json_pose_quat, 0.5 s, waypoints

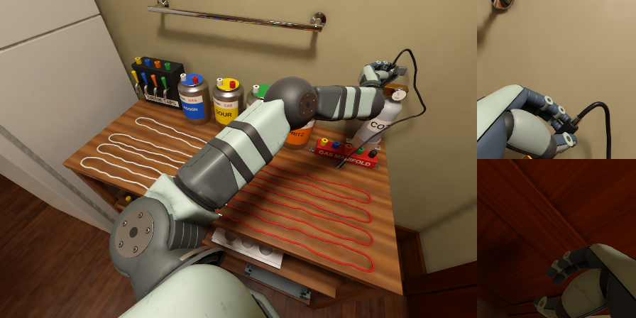R 430 -469 288, -1 0 -100, 34 -94 0, 26, tips 13 20 104, 20 58 105, 5 59 105, -8 34 56. L 814 240 302, 97 -26 4, -25 -97 -2, 10, tips 12 -25 105, 20 -48 105, 5 -48 106, -9 -36 47. Base. Head 52 50. Camera 102 60 582, 40 50 -77, 78 -62 0
{"right": {"position": [0.430, -0.469, 0.288], "rotation": [0.001, -0.985, -0.174, 0.004], "gripper": 0.026, "thumb": [0.013, 0.020, 0.104], "index": [0.020, 0.058, 0.105], "middle": [0.005, 0.059, 0.105], "ring": [-0.008, 0.034, 0.056]}, "left": {"position": [0.814, 0.240, 0.302], "rotation": [0.085, 0.685, -0.096, 0.718], "gripper": 0.010, "thumb": [0.012, -0.025, 0.105], "index": [0.020, -0.048, 0.105], "middle": [0.005, -0.048, 0.106], "ring": [-0.009, -0.036, 0.047]}, "base": [0.000, 0.000, 0.000], "head": [0.900, 0.873]}

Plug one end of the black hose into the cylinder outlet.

{"right": {"middle": [0.005, 0.059, 0.106], "ring": [-0.008, 0.034, 0.055]}, "left": {"position": [0.815, 0.240, 0.296], "rotation": [0.098, 0.693, -0.083, 0.709], "gripper": 0.000, "thumb": [0.015, -0.053, 0.094], "index": [0.017, -0.035, 0.100], "middle": [0.004, -0.034, 0.097], "ring": [-0.009, -0.036, 0.046]}}
